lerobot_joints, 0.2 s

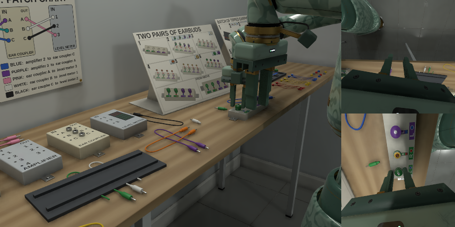R joints 79 8 -87 93 105 -110 -144, 428 28 44, -1 2 -100, -99 11 1, 26. L joints 83 101 -68 132 133 -113 -138, 308 426 190, -1 0 -100, 45 89 0, 29. Torso joints 287. Base. Camera 211 1090 405, 38 -86 -35, -92 -40 0
{"right_j1.pos": 78.6, "right_j2.pos": 8.4, "right_j3.pos": -86.6, "right_j4.pos": 93.3, "right_j5.pos": 105.4, "right_j6.pos": -110.1, "right_j7.pos": -144.4, "right_grip.pos": 24, "left_j1.pos": 82.8, "left_j2.pos": 101.0, "left_j3.pos": -68.3, "left_j4.pos": 132.2, "left_j5.pos": 133.2, "left_j6.pos": -113.0, "left_j7.pos": -137.9, "left_grip.pos": 27, "t1.pos": 287.1, "forward.pos": 0.0, "left.pos": 0.0, "turn_left.pos": 0.0}

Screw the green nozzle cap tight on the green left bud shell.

{"right_j1.pos": 78.6, "right_j2.pos": 8.4, "right_j3.pos": -86.6, "right_j4.pos": 93.1, "right_j5.pos": 105.5, "right_j6.pos": -110.2, "right_j7.pos": -144.3, "right_grip.pos": 24, "left_j1.pos": 82.8, "left_j2.pos": 100.9, "left_j3.pos": -68.3, "left_j4.pos": 132.3, "left_j5.pos": 133.2, "left_j6.pos": -113.1, "left_j7.pos": -137.8, "left_grip.pos": 27, "t1.pos": 287.1, "forward.pos": 0.0, "left.pos": 0.0, "turn_left.pos": 0.0}
